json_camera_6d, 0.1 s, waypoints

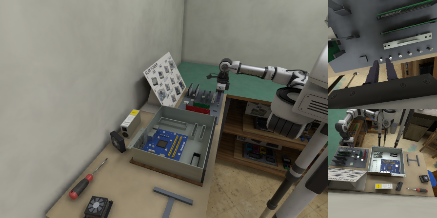R 349 -64 1110, 0 82 57, 36 -53 77, 19. Base. Camera 623, 0 -83 -56
{"arm": {"position": [0.349, -0.064, 1.110], "rotation": [-0.933, -0.206, 0.294, 0.359, -0.528, 0.770], "gripper": 0.019}, "base": [0.000, 0.000, 0.000]}

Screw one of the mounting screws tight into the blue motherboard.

{"arm": {"position": [0.351, -0.051, 1.114], "rotation": [-0.934, -0.206, 0.293, 0.358, -0.528, 0.770], "gripper": 0.019}, "base": [0.000, 0.000, 0.000]}
